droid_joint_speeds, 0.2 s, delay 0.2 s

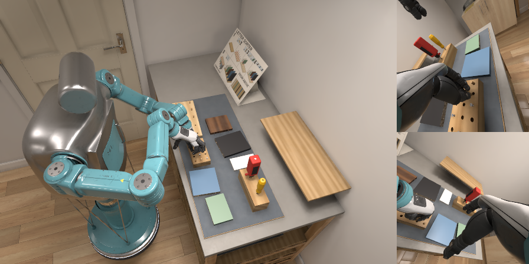R joints 104 16 -89 111 -119 94 -86, 462 1 257, 0 0 -100, 100 0 0, 96, tips 15 -12 123, 21 106 124, 4 106 125. L joints 33 23 -32 114 34 -84 6, 475 105 88, 0 0 -100, -79 61 0, 0, tips 15 -39 124, 24 -56 126, 7 -51 125. Torso joints 325. Base. Camera 529 -694 1219, -2 63 -78, 100 4 0

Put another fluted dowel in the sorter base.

[0.00, 0.01, 0.00, 0.00, 0.00, 0.00, 0.00, 0.00, 0.000, 0.000, 0.000, 0.000, 0.000, 0.000, 0.000, 0.000, 0.000, -0.42, 0.57, 0.47, 0.34, 0.48, 0.13, -0.17, 1.00, 0.000, 0.000, 0.000, 0.000, 0.000, 0.000, 0.000, 0.000, 0.000, 0.000, 0.000, 0.000, 0.00]
